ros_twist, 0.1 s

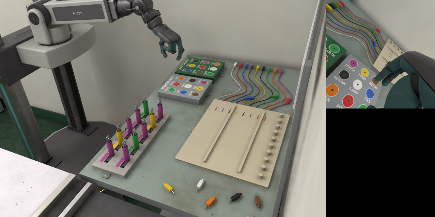R 643 59 968, 1 -4 -100, 100 1 1, 45, tips 14 17 121, 24 78 123, 6 78 123, -8 31 78, -18 32 70. Base. Camera 1185 -968 1517, -42 70 -57, 88 46 -7

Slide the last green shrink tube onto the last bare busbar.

twist: {linear: {x: -0.024, y: 0.113, z: 0.014}, angular: {x: 0.00, y: 0.00, z: 0.00}}
gripper: {position: 0.045}
thumb: {thumb_x: 0.000, thumb_y: 0.000, thumb_z: 0.000}
index: {index_x: 0.000, index_y: 0.000, index_z: 0.000}
middle: {middle_x: 0.000, middle_y: 0.000, middle_z: 0.000}
ring: {ring_x: 0.000, ring_y: 0.000, ring_z: 0.000}
little: {little_x: 0.000, little_y: 0.000, little_z: 0.000}
cmd_vel: {linear: {x: 0.000, y: 0.000}, angular: {z: 0.00}}
